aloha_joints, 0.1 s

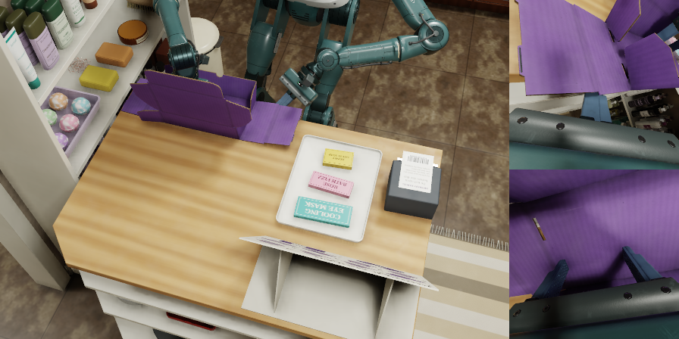R joints 82 13 -85 53 -98 87 -146, 596 -100 835, 1 0 -100, -11 99 0, 89. L joints 38 52 -66 119 -162 38 70, 485 112 805, 70 -48 -54, -33 -88 35, 0. Torso joints 323. Base. Camera 1482 544 2051, -51 -26 -82, -40 91 -4
[0.667, 0.916, -1.160, 2.073, -2.831, 0.670, 1.228, 0.00, 1.430, 0.223, -1.489, 0.925, -1.716, 1.519, -2.549, 0.81, 0.323, 0.000, 0.000, 0.000]

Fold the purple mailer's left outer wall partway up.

[0.719, 0.932, -1.153, 2.106, -2.748, 0.713, 1.202, 0.00, 1.401, 0.214, -1.499, 0.900, -1.721, 1.492, -2.566, 0.83, 0.322, 0.000, 0.000, 0.000]
